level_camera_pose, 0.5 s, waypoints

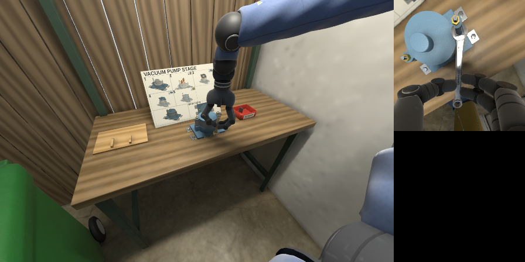R 92 379 500, 0 100 -2, 97 0 -25, 5, tips 0 -16 160, 15 11 161, -15 11 161. Base. Head -13 39. Camera 474, 0 63 77, 100 0 0
R523595375500600498597500475005t500500500i500500500m500500500 B500500500 E500500

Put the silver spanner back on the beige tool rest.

R518586375500600498596500472000t500511493i500491495m500492495
